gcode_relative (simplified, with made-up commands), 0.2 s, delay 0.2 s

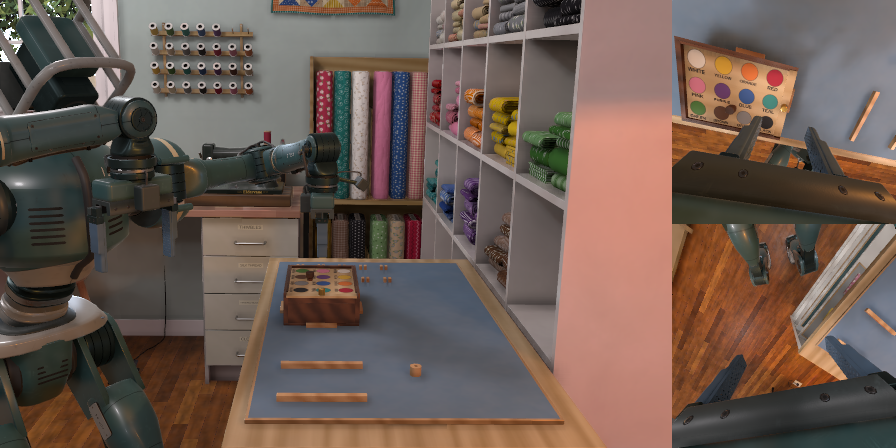R 350 -39 267, 0 0 -100, 0 100 0, 110. L 295 448 180, 0 1 -100, 67 -74 -1, 60. Base. Camera 1271 -649 560, -63 74 -22, 76 65 1

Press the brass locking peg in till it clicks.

M2
